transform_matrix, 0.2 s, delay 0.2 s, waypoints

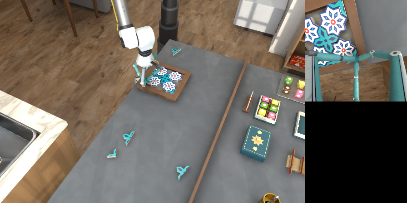R 156 -689 22, 0 0 -100, -72 -69 0, 10, tips 0 -10 167, 10 6 167, -11 6 167. Base. Camera 564 -1480 967, -27 57 -78, 90 43 0
matrix: 0.690 -0.724 0.005 0.156 -0.724 -0.690 -0.003 -0.689 0.005 -0.002 -1.000 0.022; gripper: 0.010; thumb: 0.000 -0.010 0.167; index: 0.010 0.006 0.167; middle: -0.011 0.006 0.167
base: 0.000 0.000 0.000

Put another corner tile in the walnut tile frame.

matrix: 0.704 -0.710 0.028 0.157 -0.710 -0.704 0.021 -0.690 0.005 -0.034 -0.999 0.012; gripper: 0.000; thumb: 0.000 -0.008 0.166; index: 0.007 0.003 0.165; middle: -0.007 0.004 0.165
base: 0.001 0.000 0.000
